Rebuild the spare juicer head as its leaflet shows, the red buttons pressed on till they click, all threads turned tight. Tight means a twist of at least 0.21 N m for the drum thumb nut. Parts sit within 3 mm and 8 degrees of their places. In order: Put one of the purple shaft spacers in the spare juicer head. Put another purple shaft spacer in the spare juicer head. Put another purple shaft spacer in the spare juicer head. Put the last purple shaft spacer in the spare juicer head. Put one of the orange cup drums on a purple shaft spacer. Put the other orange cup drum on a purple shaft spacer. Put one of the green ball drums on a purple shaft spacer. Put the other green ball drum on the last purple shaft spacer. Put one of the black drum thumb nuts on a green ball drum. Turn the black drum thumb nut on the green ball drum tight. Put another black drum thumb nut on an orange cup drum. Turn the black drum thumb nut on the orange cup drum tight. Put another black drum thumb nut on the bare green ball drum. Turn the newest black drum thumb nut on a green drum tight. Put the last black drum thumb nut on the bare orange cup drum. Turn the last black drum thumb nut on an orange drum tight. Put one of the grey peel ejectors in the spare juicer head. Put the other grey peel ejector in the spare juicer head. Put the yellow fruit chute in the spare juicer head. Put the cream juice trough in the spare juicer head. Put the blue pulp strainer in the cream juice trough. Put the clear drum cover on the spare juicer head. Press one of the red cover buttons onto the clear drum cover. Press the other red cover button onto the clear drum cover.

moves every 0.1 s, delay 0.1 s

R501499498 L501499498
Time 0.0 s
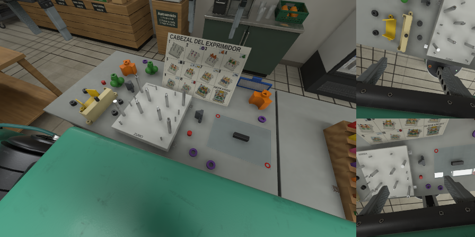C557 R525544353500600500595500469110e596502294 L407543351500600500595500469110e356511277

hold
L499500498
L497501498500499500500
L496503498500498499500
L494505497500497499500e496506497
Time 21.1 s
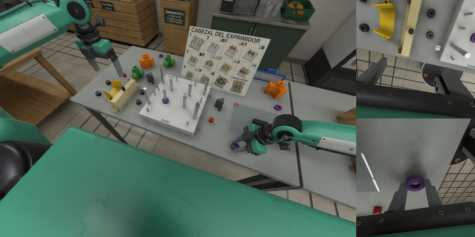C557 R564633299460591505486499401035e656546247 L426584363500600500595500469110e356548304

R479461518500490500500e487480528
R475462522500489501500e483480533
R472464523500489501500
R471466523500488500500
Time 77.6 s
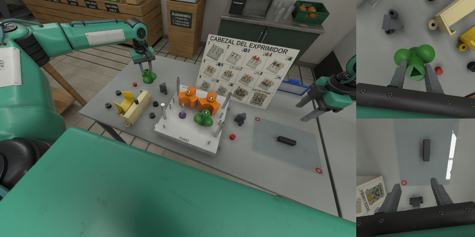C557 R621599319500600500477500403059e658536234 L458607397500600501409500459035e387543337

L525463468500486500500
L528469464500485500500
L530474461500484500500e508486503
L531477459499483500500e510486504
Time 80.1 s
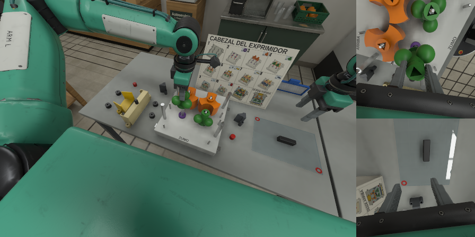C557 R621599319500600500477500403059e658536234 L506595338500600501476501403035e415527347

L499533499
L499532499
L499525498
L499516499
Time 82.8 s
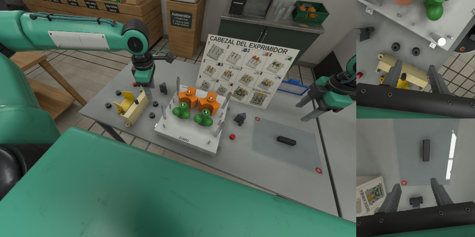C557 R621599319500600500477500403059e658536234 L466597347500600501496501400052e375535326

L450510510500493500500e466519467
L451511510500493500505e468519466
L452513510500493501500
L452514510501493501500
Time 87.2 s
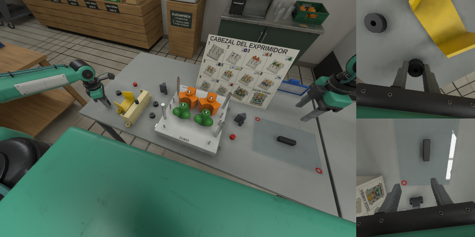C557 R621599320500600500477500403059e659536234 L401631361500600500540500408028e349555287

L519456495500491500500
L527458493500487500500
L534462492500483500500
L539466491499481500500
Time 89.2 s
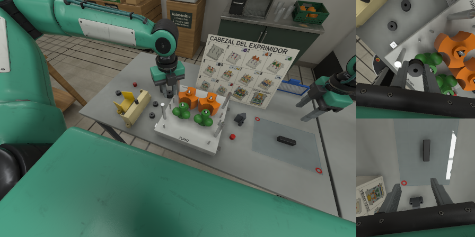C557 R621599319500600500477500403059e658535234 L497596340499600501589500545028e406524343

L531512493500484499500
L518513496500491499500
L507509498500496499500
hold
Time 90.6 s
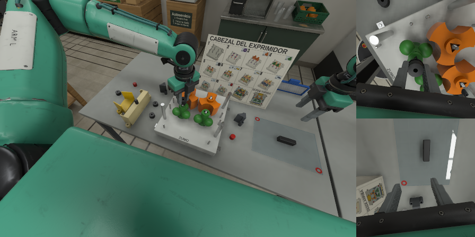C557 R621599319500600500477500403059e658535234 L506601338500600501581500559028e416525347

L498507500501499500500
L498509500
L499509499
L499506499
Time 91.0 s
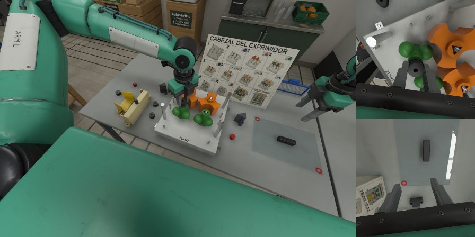C557 R621599319500600500477500403059e658535234 L506605338500600501580499560028e416527347

hold
hold
L499501500500523500500e501502501
L499501500500546500500
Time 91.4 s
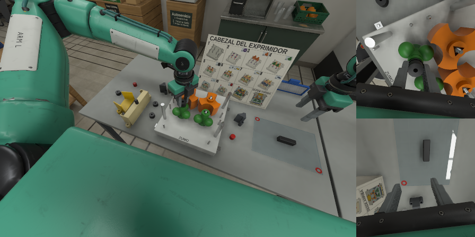C557 R621599319500600500477500403059e658536234 L506605338500600501588499548028e416527348

L499500500500553500500
L499500500500554501500e500507502
L499500500500555501500
L499500500500555500500e501505501
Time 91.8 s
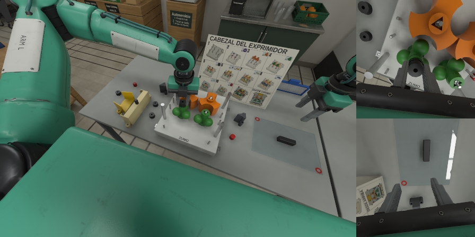C557 R621599319500600500477500403059e658536234 L506605338500600501596500470028e416530348

L499500500500555500500
L499500500500554500500
L499500500500554500500e501505501
L498500499501554500500
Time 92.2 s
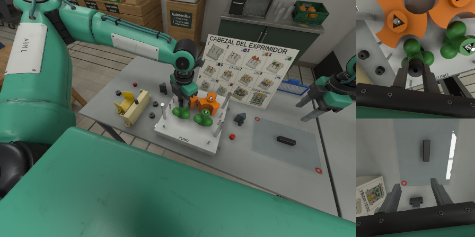C557 R621599319500600500477500403059e658536234 L506605338500600501543500410027e415532349

L498500500501554500500
L498500500501554501500e502504501
L498500500501554501500
L498500500501554500500
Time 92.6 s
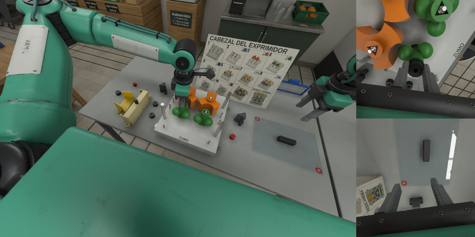C557 R621598319500600500477500403059e658535234 L506605338500600501464501407027e415534349

L498500501501554500500e500504501
L498500501501554501500
L498500501501554500500
L498500501501555500500e500503500
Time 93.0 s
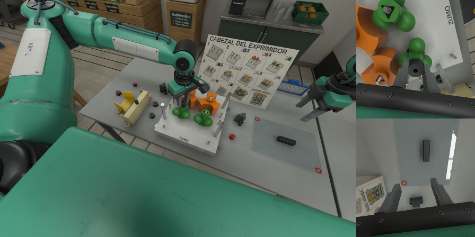C557 R621599320500600500477500403059e658536234 L506605338500600501407500462027e415537350

L499500501501555500500
L499500501501554500500
L499500501501554500500e501504501
L499500501500554500500
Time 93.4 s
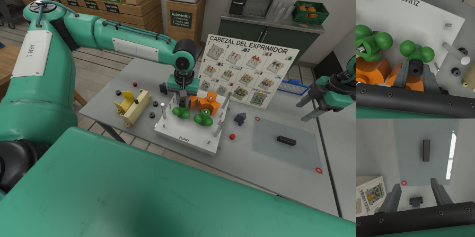C557 R621598320500600500477500403059e658535234 L506605338500600501409499542027e415538350

L499500501500554500500
L500500501501554500500e500504501
L500499501501554500500
L500499501500550500500e501501500
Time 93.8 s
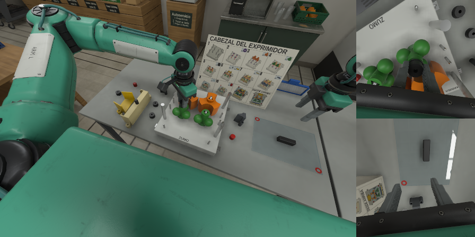C557 R621599320500600500477500403059e658536234 L506605338500600501468499595027e415540350

L500499501500532500500
L500499500501511500500
hold
hold
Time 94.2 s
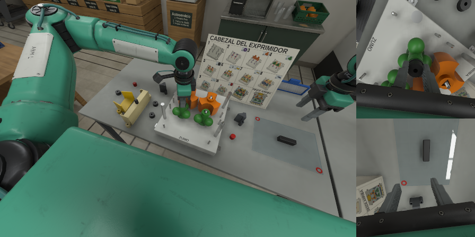C557 R621598319500600500477500403059e658535234 L506605338500600501496499600027e414539350

L500499500500497500514
L500499500501491500500
L500500500501473500500
L499499499500455499500e500498500
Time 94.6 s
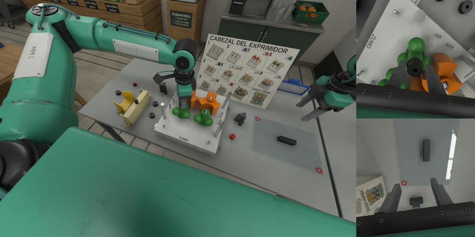C557 R621598319500600500477500403059e658535234 L506605338499600501478499597041e415539350

L499499499500447499500
L499499499501446500500e503495500
L499500499500446500500
L500499500500446500500
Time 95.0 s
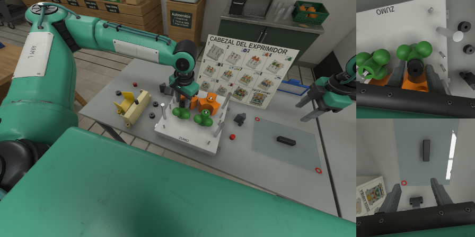C557 R621599319500600500477500403059e658535234 L506605338500600501414499551041e415538350

L499499500500446500500e501496500
L498499499500447500500
L498499499500446500500
L499500499500446499500e501495499
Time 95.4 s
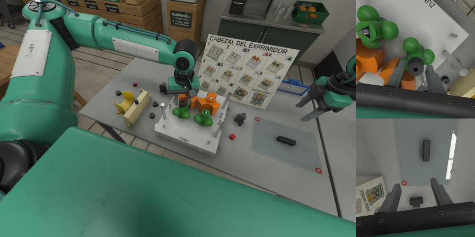C557 R621599319500600500477500403059e658536234 L506605338500600501404500473041e415537349

L500499499501446499500
L499499499501446500500
L499499499500446500500e502497500
L499499499500446500500
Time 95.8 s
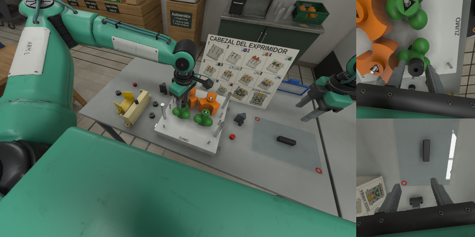C557 R621599319500600500477500403059e658535234 L506605338500600501454501411041e415535349

L499499500500446500500e502496500
L499500500500446499500
L499500499500446499500e501495499
L499500499500446500500
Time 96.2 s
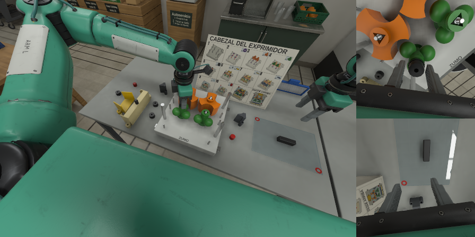C557 R621599319500600500477500403059e658536234 L506605338500600501533501406041e415533349

L499499499500446500500
L499499499500446499500e501495499
L499499499500446499500
L499499499500447500500
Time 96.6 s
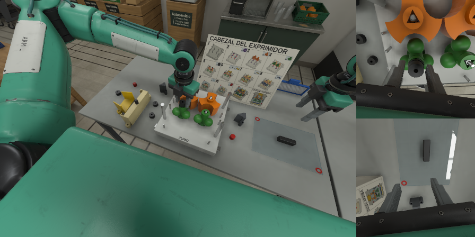C557 R621599319500600500477500403059e658535234 L506605338500600501591501459041e416530348

L499499499500446500500e503494499
L499499499500446499500
L499499499500446499500
L499499499500446500500e502495500
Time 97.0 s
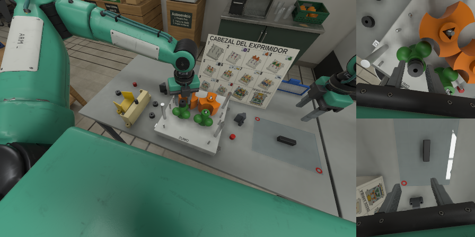C557 R621598319500600500477500403059e658535234 L506605338500600501592500539041e416528348

L499500500500446500500
L499500500501450500500e502493499
L499499499500469500500
L499498499500489499500
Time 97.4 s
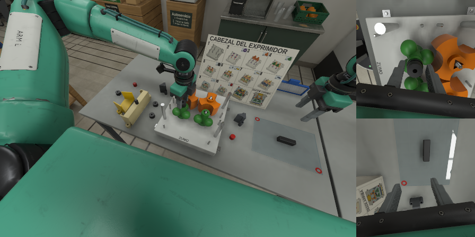C557 R621599319500600500477500403059e658535234 L506605338499600501548500588041e417525347

hold
L499500499
L499500499500501500460
L499499499500503500500
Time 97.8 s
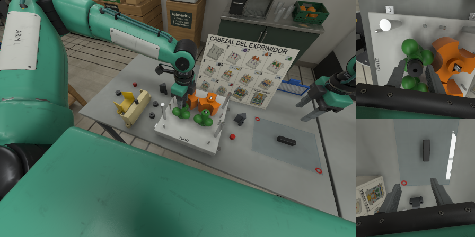C557 R621599319500600500477500403059e658535234 L506605338500600501547499588038e417525347

L499499499500508500500
L499500500500526500500
L499500500500544500500e501504501
L499499500500553500500
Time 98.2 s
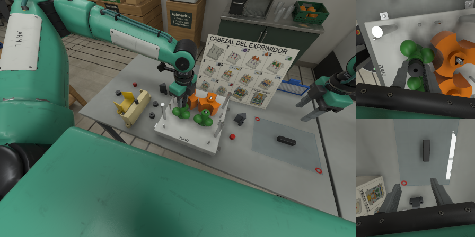C557 R621599319500600500477500403059e658535234 L506605338500600501576499565029e416527348

L499499500500555500500
L499499500500554500500
L499499500500554500500e501504501
L499499500501554500500
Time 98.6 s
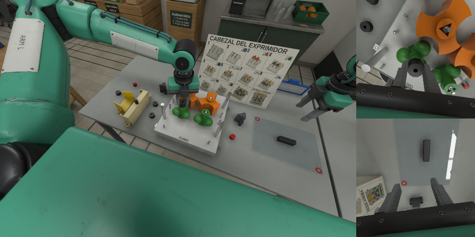C557 R621598319500600500477500403059e658535234 L506605338500600501599500488029e416529348

L499499500501554501500
L499499500500553501500e501506502
L499499500500554500500
L499499500500554500500e501504501
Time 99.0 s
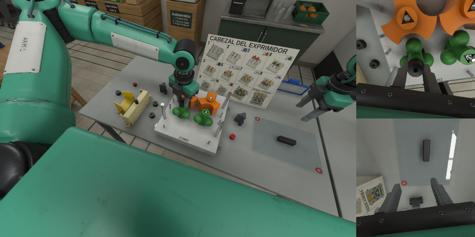C557 R621598319500600500477500403059e658535234 L506605338500600501560500420029e415532349

L499499500501554500500
L499499500501554500500
L498499500500554501500e502503501
L498499500501555500500
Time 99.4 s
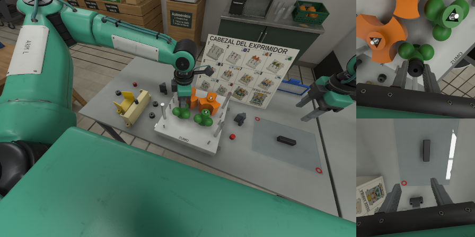C557 R621599319500600500477500403059e658535234 L506605338500600501483501401029e415534349

L498499500501555500500
L499499500500554500500e501504501
L499499501501553500500
L499499501501554500500
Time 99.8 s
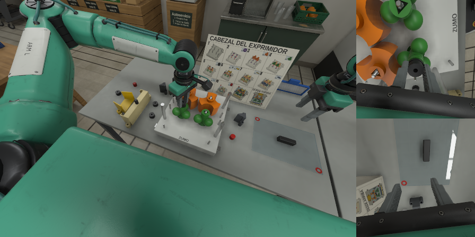C557 R621599319500600500477500403059e658535234 L506605338500600501416500445029e415536349

L499499501501554500500e499504501
L499499501501554500500
L499499501501553500500
L499499501501554500500e501502500
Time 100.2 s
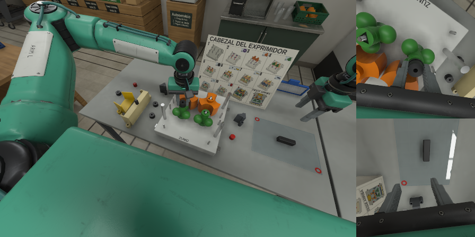C557 R621599319500600500477500403059e658536234 L506606338500600501403500523029e414539350

L499499501501554500500
L499498501501554500500
L499498501501555500500e501501500
L499498501501554500500
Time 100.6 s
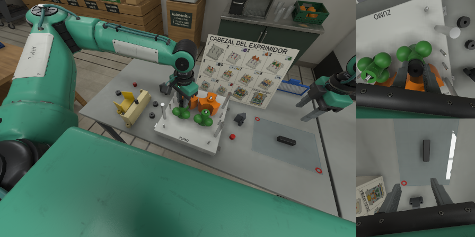C557 R621599319500600500477500403059e658535234 L506605338500600501450500587029e414539350

L500498500501550500500
L500498500501531500500
L500498500501512500500
hold
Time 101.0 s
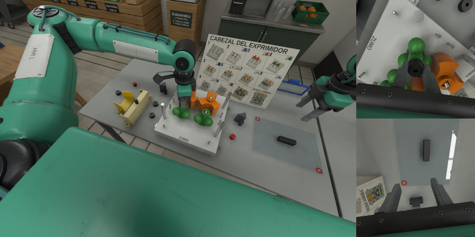C557 R621598319500600500477500403059e658535234 L506605338500600501496499600029e414540350

hold
L500498500501496500512
L500498500501490500500
L499499500501473500500e502496500
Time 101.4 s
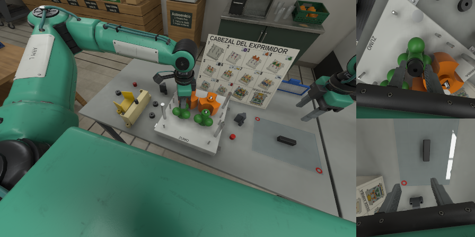C557 R621598319500600500477500403059e658535234 L506605338500600501490499599041e414540350

L499500499500456500500
L499499499500447500500e501496500
L499499499500446499500
L499499499501446499500e501495499
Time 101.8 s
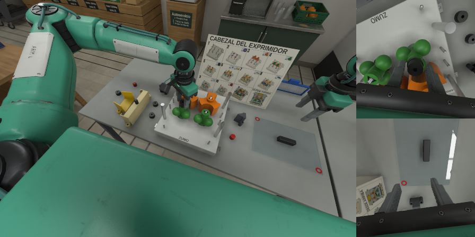C557 R621599319500600500477500403059e658535234 L506605338500600501426499567041e414539350

L499500499500447500500
L499499499500446500500
L499499499500446500500e502496500
L499499499500446500500
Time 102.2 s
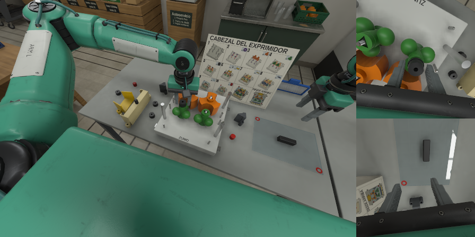C557 R621598319500600500477500403059e658535234 L506605338500600501400500492041e415537349

L499499499500446500500
L499500499500446499500e501495499
L499499500500446499500
L499499500500446500500
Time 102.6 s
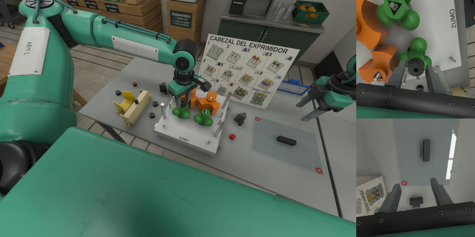C557 R621598319500600500477500403059e658535234 L506605338500600501437501422041e415534349

L499499500500446500500
L499499499500446500500e502495500
L499499499500446500500
L499499499500447500500
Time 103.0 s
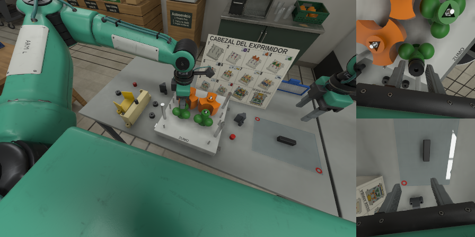C557 R621599319500600500477500403059e658536234 L506605338500600501514501401041e415533349

L499500499500446500500e502497500
L499500499500446500500
L499499499500446499500e500495499
L499499499501446499500
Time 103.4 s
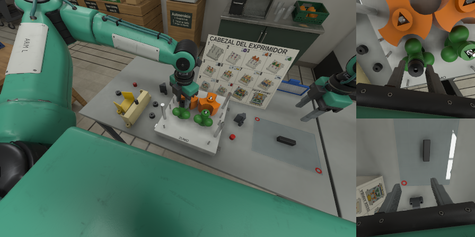C557 R621599319500600500477500403059e658536234 L506606338500600501581501442041e416532348

L499499499500446500500e502493499
L499500499500446500500
L499499500500446500500
L499499499500446499500e500495499
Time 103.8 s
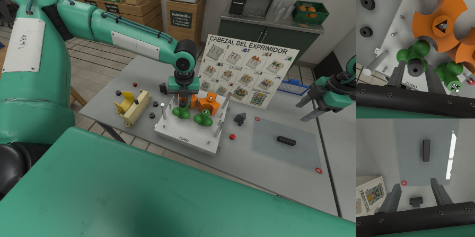C557 R621599319500600500477500403059e658536234 L506605338499600501598500519041e416529348

L499499499500446499500
L499499499500446500500e503493499
L499499500500450500500
L499499499501469500500
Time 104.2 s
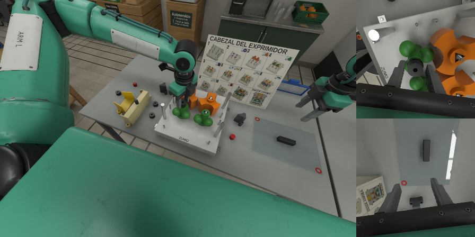C557 R621599319500600500477500403059e658536234 L506605338500600501555500584041e417526347

L499500499500489500500
hold
hold
L499499499501503500460
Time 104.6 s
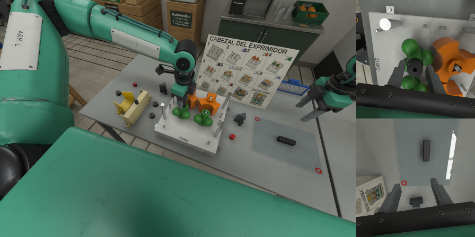C557 R621599319500600500477500403059e658536234 L506606338499600501546500589041e417526347

L499499499501509500500
L499499499500527500500
L499499500500544500500e498505501
L499499500500552500500
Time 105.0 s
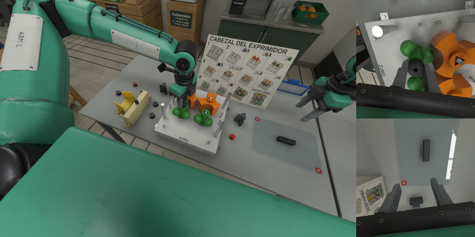C557 R621599319500600500477500403059e658536234 L506605338500600501576499565029e417527348

L499499500500554500500
L499499500500555500500e499505501
L499499500500554500500
L499499500500553500500
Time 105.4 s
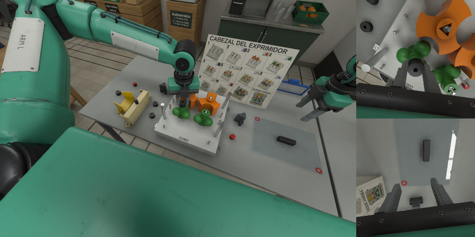C557 R621599319500600500477500403059e658535234 L506605338500600501599500489029e416529348

L499499500500554501500e500506502
L499499500500554501500
L499499500500554501500e502503501
L499499500500554501500
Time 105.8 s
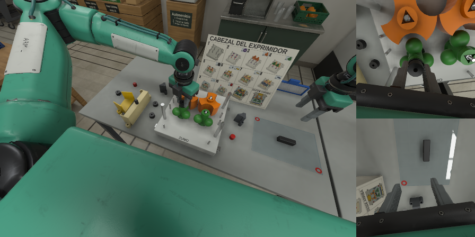C557 R621599319500600500477500403059e658535234 L506605338500600501560501420029e415532349

L499499500500554501500
L499499500500554500500e500504501
L499498500500554500500
L499498500500554500500
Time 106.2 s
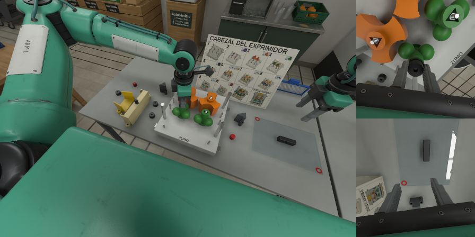C557 R621599319500600500477500403059e658535234 L506605338500600501483501401029e415534349

L499498500500554500500e500504501
L499498500500555500500
L499498500500554500500
L499498500500554500500e500502500
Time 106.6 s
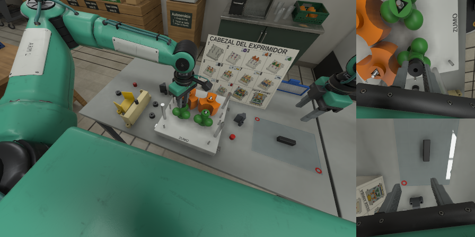C557 R621599319500600500477500403059e658536234 L506606338500600501417500445029e415537349

L499498500500554500500
L499498500500554500500
L499498501501553500500e500505501
L499498501501554500500
